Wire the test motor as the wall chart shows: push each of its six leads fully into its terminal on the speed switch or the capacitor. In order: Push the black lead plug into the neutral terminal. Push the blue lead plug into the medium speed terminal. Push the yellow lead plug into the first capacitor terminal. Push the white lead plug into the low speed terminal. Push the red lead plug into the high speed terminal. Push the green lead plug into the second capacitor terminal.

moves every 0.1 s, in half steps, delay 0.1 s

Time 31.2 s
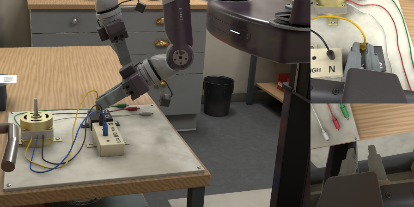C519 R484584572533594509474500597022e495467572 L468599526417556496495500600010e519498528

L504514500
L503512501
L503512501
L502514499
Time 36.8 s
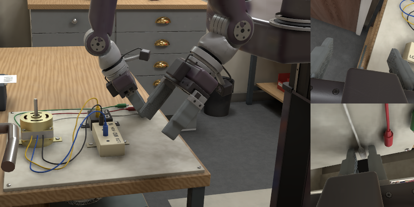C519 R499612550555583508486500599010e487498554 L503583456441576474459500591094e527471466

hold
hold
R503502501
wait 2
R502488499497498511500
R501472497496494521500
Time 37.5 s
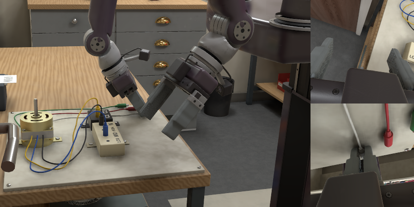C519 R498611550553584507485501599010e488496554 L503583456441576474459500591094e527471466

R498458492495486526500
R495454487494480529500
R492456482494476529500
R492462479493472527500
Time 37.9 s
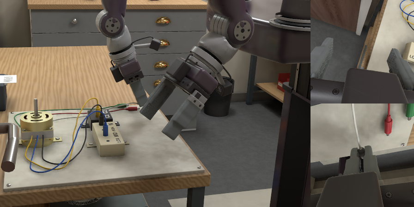C519 R497602547533594509472500596010e496481551 L503583456441576474459500591094e527471466

R492466475491470524500
R491468473490470522500
R489470469488470523500
R488472465488472523500
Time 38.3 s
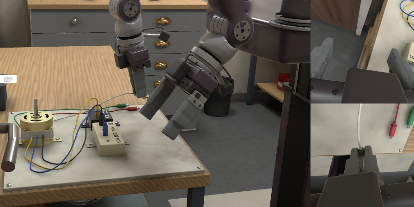C519 R495595542515599508452500588010e504472549 L503583456441576474459500591094e527471466

R487472459485474525500
R486472450481478527500
R484474442478482529500
R484478435477486528500
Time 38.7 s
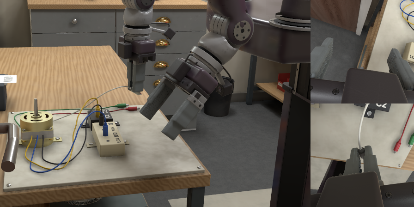C519 R491590531495600496438500579010e512466547 L503583456441576474459500591094e527471466

R489484430474486527500
R486488429475486529500
R488494426473488530500
R490498424473490530500
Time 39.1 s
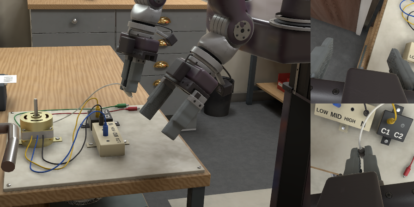C519 R487587517476595478431500572010e516466544 L503583456441576474459500591094e527471466

R490504424472498528500
R489510430472508528500
R489514439474516527500
R492516447476522526500
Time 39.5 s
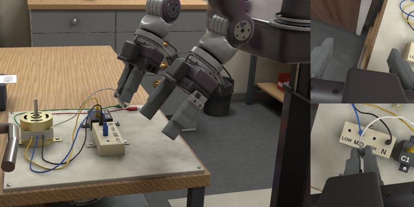C519 R484588502458583463434500575010e520473536 L503583456441576474459500591094e527471466

R492520456480526526500
R491522461480528526500
R491526468481526527500
R489528474484522528500
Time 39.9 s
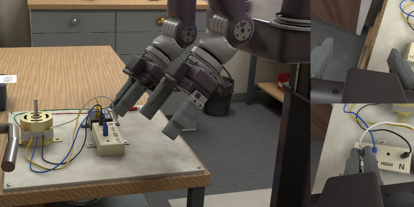C519 R482592493437567462448500586010e526486526 L503583456441576474459500591094e527471466

R491526485487514524500e520576490 Le495502499
R493520492490508518500
R497510502494504510500
R499502503
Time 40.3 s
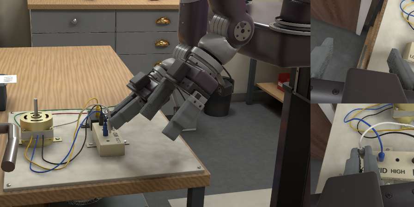C519 R480596490426556462454500589010e530496524 L503583456441576474459500591094e527471466

hold
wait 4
R502500503
hold
hold
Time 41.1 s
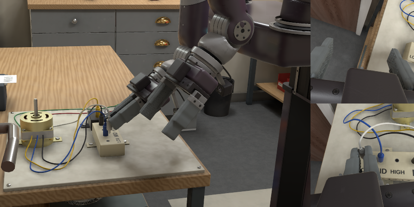C519 R480596490426555462455500589010e530497524 L503583456441576474459500591094e527471466

hold
R501506502
R500510500
R500514500
R501516502
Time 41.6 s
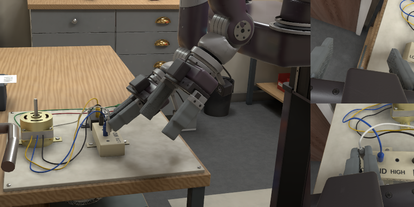C519 R479598490426555462455500589010e529498523 L503583456441576474459500591094e527471466

R502516503
R503514501
R503512501
R504512502
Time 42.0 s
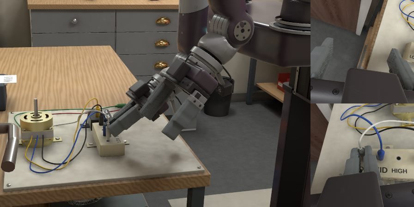C519 R479601490426555462455500589010e529501523 L503583456441576474459500591094e527471466

R502512503501500497500
R502516503
R502518503
R502520503
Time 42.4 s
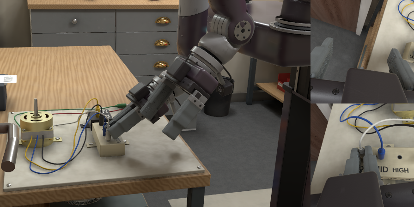C519 R479602490426555462455500589010e529503522 L503583456441576474459500591094e527471466

hold
hold
R503504505
R503500505
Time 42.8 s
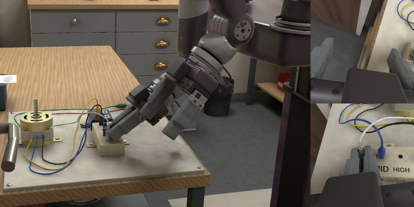C519 R479603490426555462455500589010e529503522 L503583456441576474459500591094e527471466

R505498504
hold
hold
R504498502
hold
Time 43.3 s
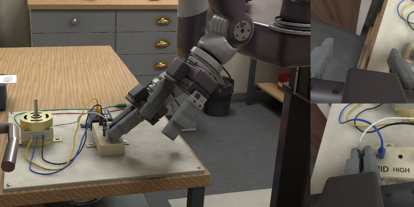C519 R479603490426556463455500589010e529503522 L503583456441576474459500591094e527471466

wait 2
R502498503498500501512
hold
R504500502500500500500
hold
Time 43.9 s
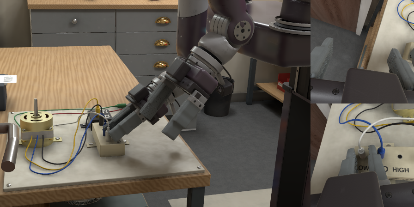C519 R479603490426556462455500589022e529503523 L503583456441576474459500591094e527471466

R505500504502498496500
R512494509506496490500
R523490514510492482500
R527490519514486477500
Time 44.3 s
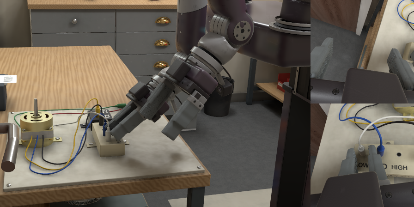C519 R482602491431562462452500588022e528498524 L503583456441576474459500591094e527471466

R527490521516478476500
R522490524518474475500
R519490528518472475500
R518492534518472475500
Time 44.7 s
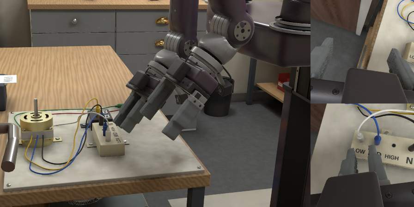C519 R486600496450577461438499578022e524487530 L503583456441576474459500591094e527471466

R517492541521474476500
R514492550523478477500
R511492561527486475500
R507494570529498474500
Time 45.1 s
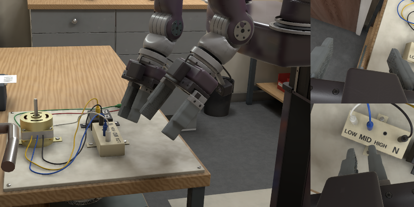C519 R489598506470590468426500567022e519479538 L503583456441576474459500591094e527471466

R506494576529510474500
R503496580526516473500
R501498576523516477500
R501500560519514482500
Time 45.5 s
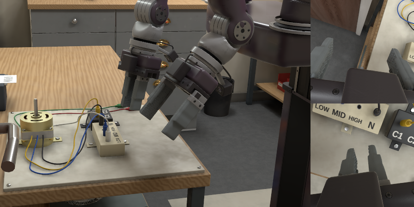C519 R490597521486598486432500573022e514474544 L503583456441576474459500591094e527471466

R501500544515512486500
R501502537512510488500
R500502535510510489500
R501502537509510488500
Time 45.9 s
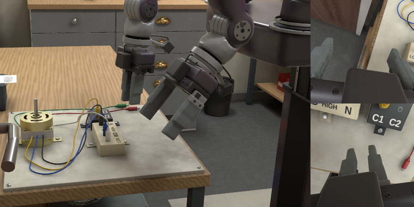C519 R489597529494600495438500578022e511473546 L503583456441576474459500591094e527471466

R501504541511512487500
R502504546512514486500
R501504548511516484500
R501504553512522481500
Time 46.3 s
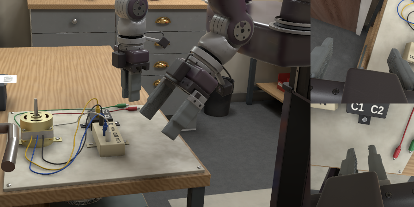C519 R489597538505600503446500584022e506474550 L503583456441576474459500591094e527471466

R502508559514526477500e394502486 Le493502504
R502510559513528476500
R509520569517530469500
R513528576517532462500
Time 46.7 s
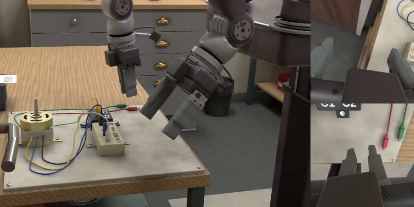C519 R488598548522597509461500592022e492474551 L503583455441576474459500591094e527471466

R511524561514524464500
R508522542513514467500
R508524530511508468500
R506522518508504474500
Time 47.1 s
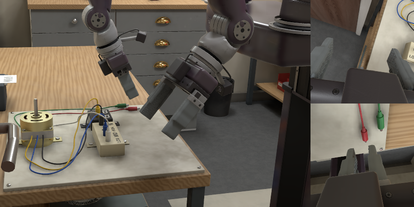C519 R490603558547587513473500596022e483486558 L503583456441576474459500591094e527471466

R503514510506502483500
R504508502
hold
hold
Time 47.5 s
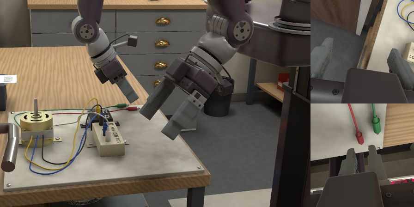C519 R490605559554583515474500597022e481491558 L503583456441576474459500591094e527471466

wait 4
R502500499
hold
hold
R501514502
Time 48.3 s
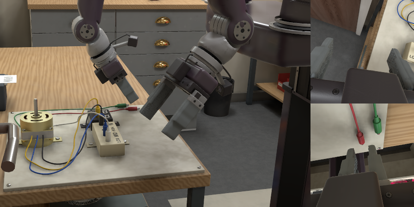C519 R490605559554583515474500597022e481491558 L503583456441576474459500591094e527471466

R498524501499502498500
R500530500
R500528500
R501522502
